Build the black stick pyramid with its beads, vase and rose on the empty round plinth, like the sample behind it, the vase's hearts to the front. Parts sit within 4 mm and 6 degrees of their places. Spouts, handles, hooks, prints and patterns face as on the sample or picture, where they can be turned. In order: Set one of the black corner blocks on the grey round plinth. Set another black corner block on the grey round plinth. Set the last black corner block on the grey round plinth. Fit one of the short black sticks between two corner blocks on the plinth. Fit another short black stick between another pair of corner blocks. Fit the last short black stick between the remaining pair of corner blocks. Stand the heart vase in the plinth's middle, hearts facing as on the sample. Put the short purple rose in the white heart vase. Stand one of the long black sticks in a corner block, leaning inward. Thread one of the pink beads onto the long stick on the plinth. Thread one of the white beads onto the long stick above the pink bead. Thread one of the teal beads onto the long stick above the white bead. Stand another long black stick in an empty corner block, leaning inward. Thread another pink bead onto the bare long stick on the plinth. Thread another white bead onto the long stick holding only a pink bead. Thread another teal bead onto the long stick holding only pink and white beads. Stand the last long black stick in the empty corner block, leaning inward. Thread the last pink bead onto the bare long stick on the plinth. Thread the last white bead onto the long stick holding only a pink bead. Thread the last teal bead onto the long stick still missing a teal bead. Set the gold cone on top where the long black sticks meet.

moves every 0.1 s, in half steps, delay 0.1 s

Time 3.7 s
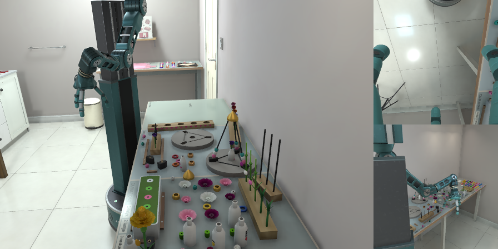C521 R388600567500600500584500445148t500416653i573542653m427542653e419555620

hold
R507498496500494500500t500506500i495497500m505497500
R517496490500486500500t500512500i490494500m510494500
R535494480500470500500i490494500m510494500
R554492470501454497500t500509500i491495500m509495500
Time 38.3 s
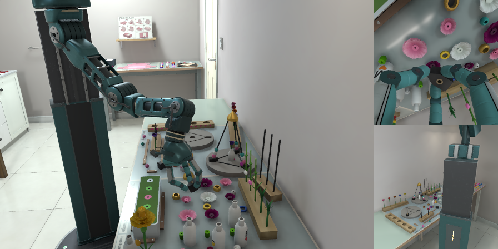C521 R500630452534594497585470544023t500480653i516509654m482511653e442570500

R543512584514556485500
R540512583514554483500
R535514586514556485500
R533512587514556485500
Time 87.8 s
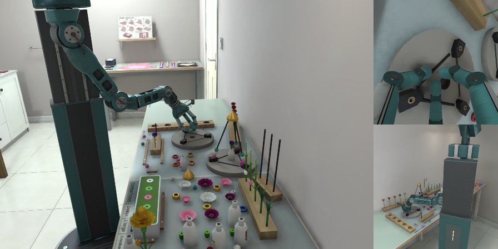C521 R507644603555575463482467407015t500484653i513508652m487508653e420593567

R481452495507506508500
R462458494515510514500
R444466490521514520500
R432474485522514522500
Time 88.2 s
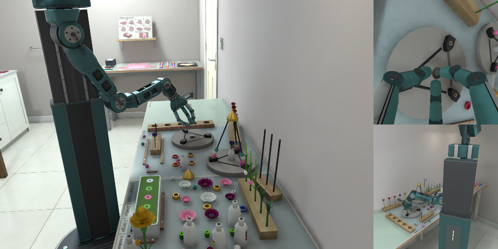C521 R502635603549580466480472406015t500484653i514508652m487508653e419594566

R428478486522514522500
R428476486520516523500
R429476485520516523500
R428476483523514524500
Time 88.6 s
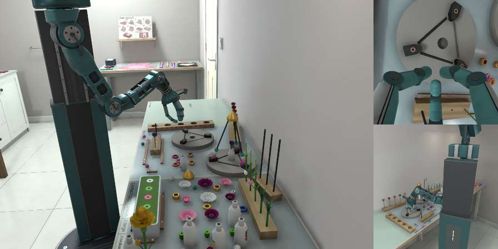C521 R486629600531592476474484405015t500484653i514508652m486508653e414597561

R427476484523514524500
R428478483520514523500
R429486485520514523500
R438494487519514521500
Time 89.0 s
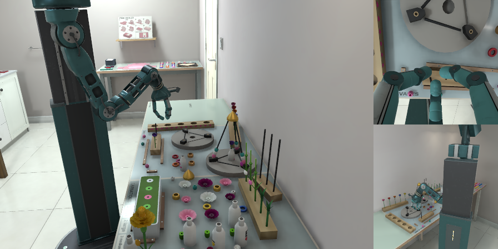C521 R470624597513599489466495406015t500484653i514508652m486508653e409600555

R456504490514510517500
R476512495509506511500
R492510498
hold
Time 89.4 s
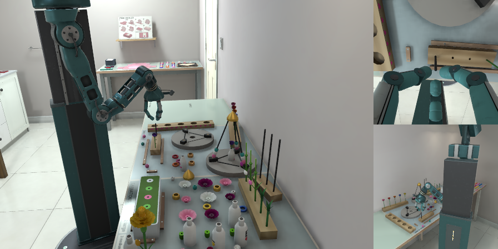C521 R459625595501600500459500409015t500484653i514508652m486508653e403602550

hold
hold
R500514500
R500528500
